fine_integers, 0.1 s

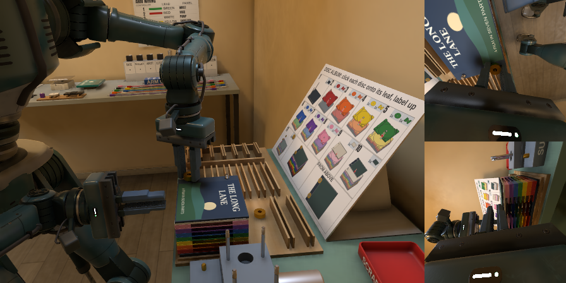R 357 -6 107, 93 36 1, 5 -10 -99, 8. L 375 98 109, 0 0 -100, -98 19 0, 22. Base. Camera 603 -435 421, -28 88 -39, 96 29 -5
35655,-643,10710,-14183,8647,-10236,827,37482,9843,10927,20029,-24169,39,2236,0,0,0

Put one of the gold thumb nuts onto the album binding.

35579,-708,10809,-14178,8647,-10236,913,37342,9713,10931,13622,-28371,163,12,7,0,0
